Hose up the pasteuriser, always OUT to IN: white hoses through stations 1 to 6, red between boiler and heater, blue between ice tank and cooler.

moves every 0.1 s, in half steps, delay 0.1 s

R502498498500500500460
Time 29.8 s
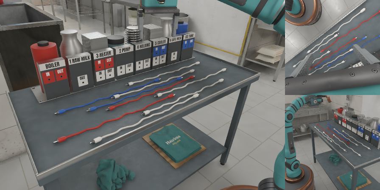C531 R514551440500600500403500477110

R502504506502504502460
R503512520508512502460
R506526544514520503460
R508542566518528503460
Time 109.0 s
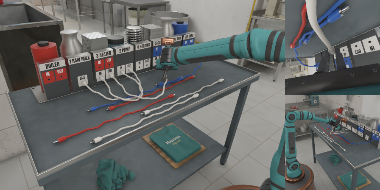C531 R531621530495561579400501494016

R420510532500440502500
R426512532500446502500
R434508532500452502500
R444510531502460502500
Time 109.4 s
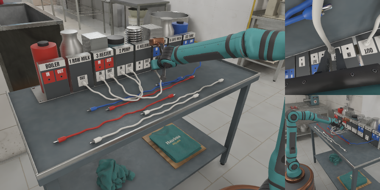C531 R516624536468561573408501460016

R454510533500466502500
R458510532500472502500
R462510536
R468506532502492502500
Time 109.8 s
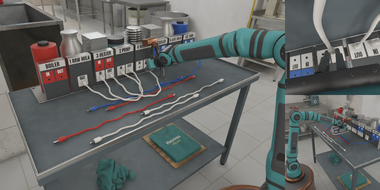C531 R507626542454560565418500442016

R481504519
hold
R500496500
hold
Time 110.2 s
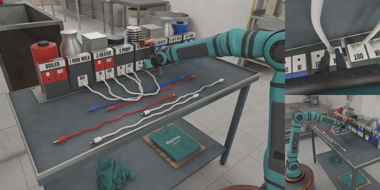C531 R504627545453559565419500441016

hold
R496496504
R493496510498500500500
R491496513
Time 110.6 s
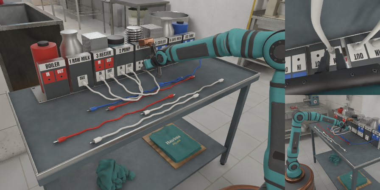C531 R503627546453560565419500441016

R491496513
R493494510
R493494510
R495496510
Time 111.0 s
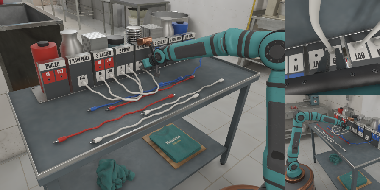C531 R501627548453560564419500441016

R494498508
R494496508502500502500
R494496508
hold
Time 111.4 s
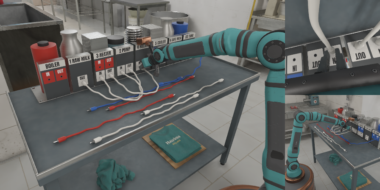C531 R501627549453560564419500441016

R498496504
hold
hold
R502496498500500500500
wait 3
R502496500500500500510
hold
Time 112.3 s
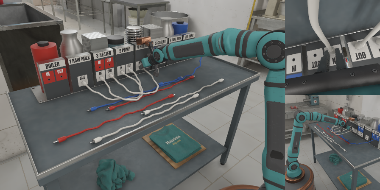C531 R500627550453561564419500441022

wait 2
R502498498
R502504498502500502500
R502508500
hold
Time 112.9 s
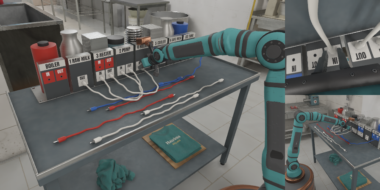C531 R500627550453560564419500441026

hold
hold
R502496498500500500474
hold
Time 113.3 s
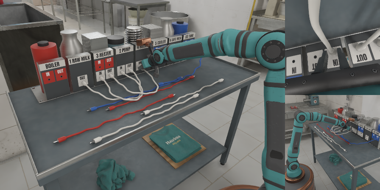C531 R500628550452560565419500441026

hold
hold
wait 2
R498498502502500502500
R496498504
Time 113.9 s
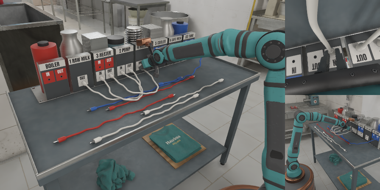C531 R500628550452560565419500441016

R493498510
R489498517502500502500
R485498521504500504500
R483498525
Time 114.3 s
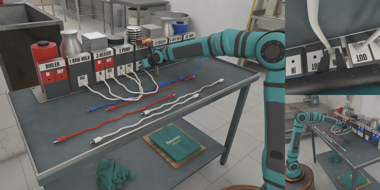C531 R500628550452560564419500441016

R483500525
hold
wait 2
R496500506504500502500
R504498496502500500500
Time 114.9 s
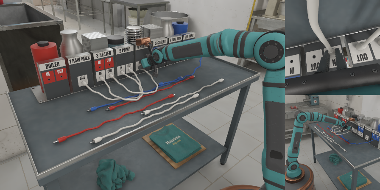C531 R499628551452560564420499441016

R506498494
R506498496500500500500
hold
hold
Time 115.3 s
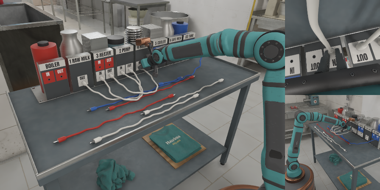C531 R499628551452560565420500441016

R504498496
hold
hold
R502496498500500500500
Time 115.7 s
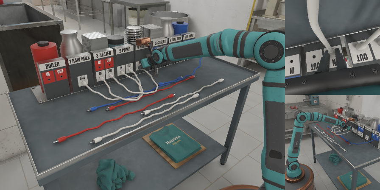C531 R499628551452559565420500441016

hold
hold
hold
R502496498
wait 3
R502496498500500500512
hold
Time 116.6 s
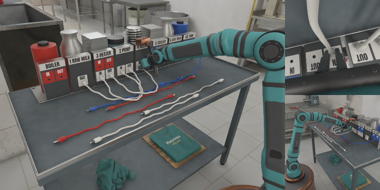C531 R499628551452560564420500441028

hold
R510488493
R521474485
R543460476500504500500
R566452470500510500500
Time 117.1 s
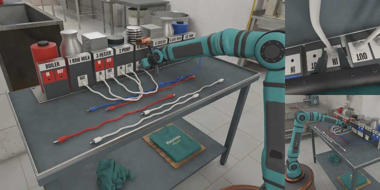C531 R501626550452560565420500441028

R588454469500518500500
R606456468500530500500
R618462469500538500500
R624468469500546500500
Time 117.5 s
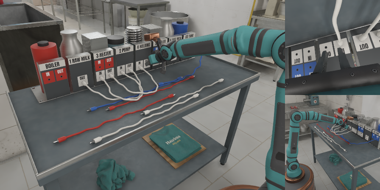C531 R516619544460560570413499451028

R631476471500550500500
R633480473500552498500
R635484475500554498500
R635488475500556498500
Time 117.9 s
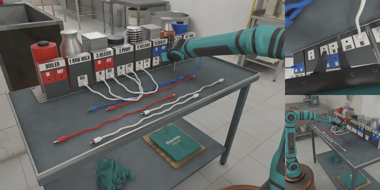C531 R539615539482560578402499478028

R635492477500558498500
R635494477500560498500
R635498479500560498500
R635500479500560498500
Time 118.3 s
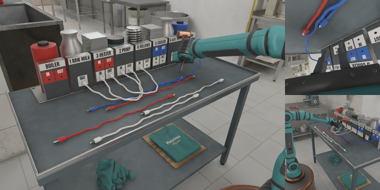C531 R562613536509560580401499512028

R635506479500560498500
R635508479500560500500
R635512481498560500500
R635514481498558498500
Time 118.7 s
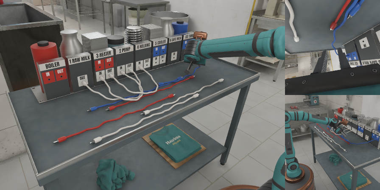C531 R585615532536560572411499545028

R629520483498556498500
R621526485498554498500
R602528490500548498500
R576530494500540498500
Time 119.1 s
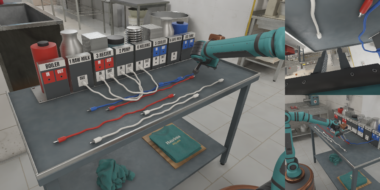C531 R607618530557561556430499572028

R546526497500528498500
R522516499498516500500
hold
hold
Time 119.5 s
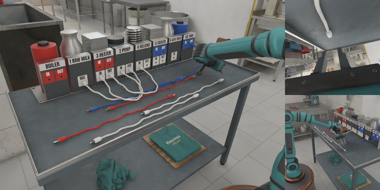C531 R615622529565560546442499582028

R502498498
hold
R506506502
R514518505
R523536511500502498500
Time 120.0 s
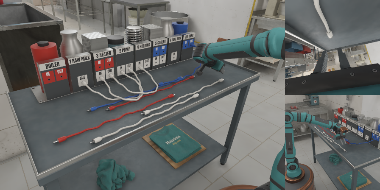C531 R615623530565561546443500582028

R527550515
R525558515
R519558511
R512552505
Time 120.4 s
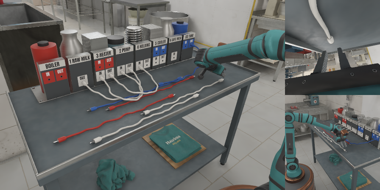C531 R619632532566560545444500583028

R506540502
R504526500
hold
hold
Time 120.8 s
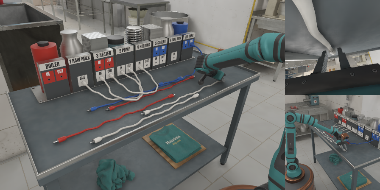C531 R621639533566560545443500582028

hold
R500500498500502500472
hold
hold
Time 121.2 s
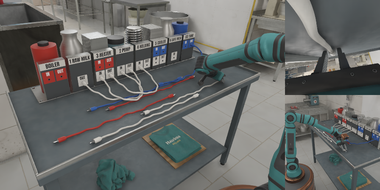C531 R621639533566560545444500583016

hold
hold
hold
R494482498
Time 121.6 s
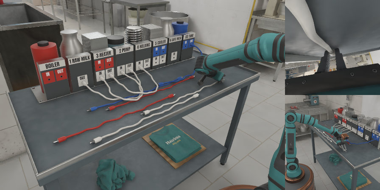C531 R621639533567560545444500583016

R486464499500498500500
R464444504500488500500
R444436507500478500500
R419438515500462500500
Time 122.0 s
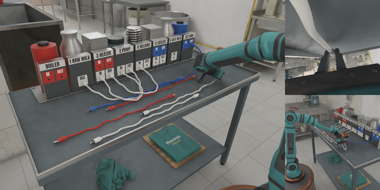C531 R617634533565560547441501581016

R401444519502452502500
R391458522502444502500
R387466524502442502500
R389474526500440500500
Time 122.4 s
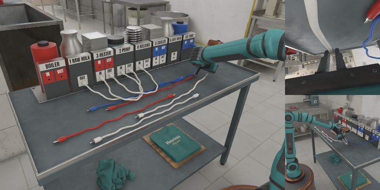C531 R600625537550560563421501561016

R391480526500440500500
R395488528500440502500
R397492528502440502500
R397496530502440502500
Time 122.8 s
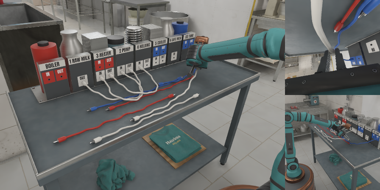C531 R581622542525560576405501530016

R399498530500440502500
R400502532500440502500
R402504531500442502500
R410506531500446502500
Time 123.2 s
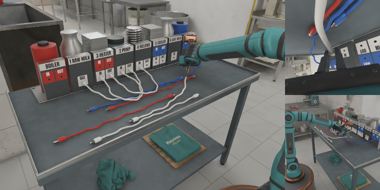C531 R563622547497560580400501495016

R419508528500452502500
R429508528500456502500
R439506527500462502500
R445508527500466502500
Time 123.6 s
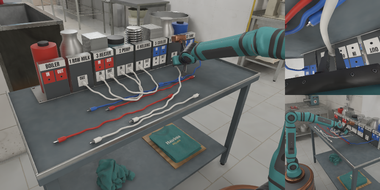C531 R549624552474560576405501467015

R449508525500468502500
R447510527502468502500
R442512533502468502500
R440514539502472502500
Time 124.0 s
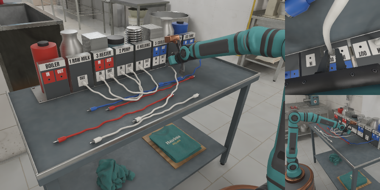C531 R539626557460560569414500450015

R450512541500482502500
R464508534
R481502519500496500500
hold
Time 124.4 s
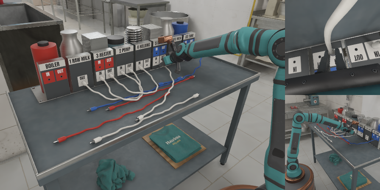C531 R531628564453560565419500441015

hold
hold
hold
R498496504
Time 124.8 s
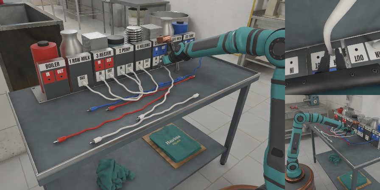C531 R530628565453560565419500441015

R494494508
R493494510
R493496510
R493496510
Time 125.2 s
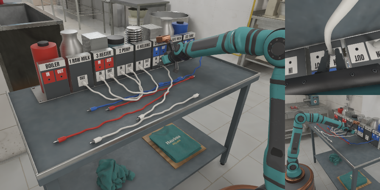C531 R529628566453560565419500441015

R491496513500500502500
R491496513
R491496515502500502500
R491496517
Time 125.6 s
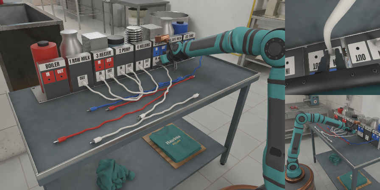C531 R528628568452560564419499441016

R489496519504502502500
R489496519504502504500
R487496521
R485496523506500504500
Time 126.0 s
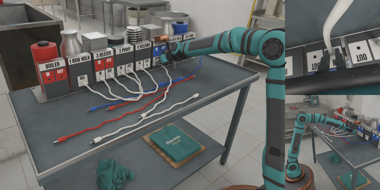C531 R526628570452559565419499441016

R487496519
R489496519
R491496517
R498496506502500500500
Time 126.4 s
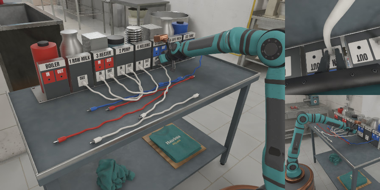C531 R526628571452559565419499441016

R508496494500500498500
R510496491
hold
hold
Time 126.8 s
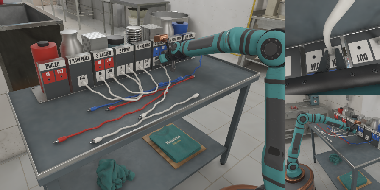C531 R526628571452559565419500441016

hold
R504494498500500500500 B500500500
hold
hold
hold
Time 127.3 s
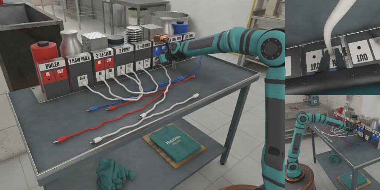C531 R526628571452559565420500441016

R502496498
hold
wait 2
R502496498500500500512
hold
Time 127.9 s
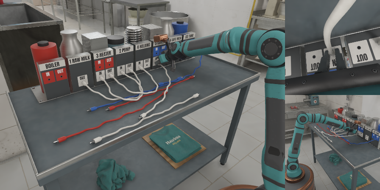C531 R526628571452559565419500441016

hold
hold
R504494496
R507480484
R508464467
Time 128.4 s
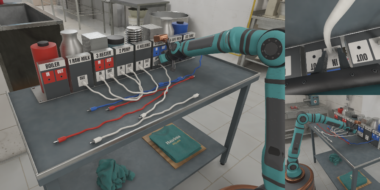C531 R526628570452559565419500441028

R499452444500498500500
R484448427500494500500
R467452408500486500500
R456458396500478500500
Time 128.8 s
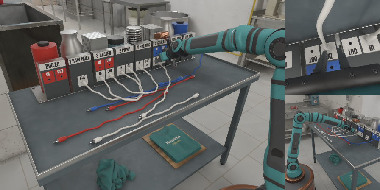C531 R525620561451559564421500439028

R448466389500472500500
R444472387500468500500
R438478387498468500500
R436484387498466500500
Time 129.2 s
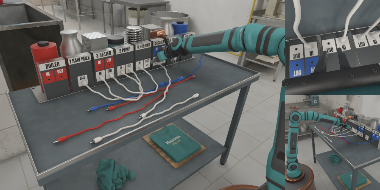C531 R516615542442559555432501427028

R434488387498466500500
R434492387500464500500
R430494388500464502500
R430496388500462502500
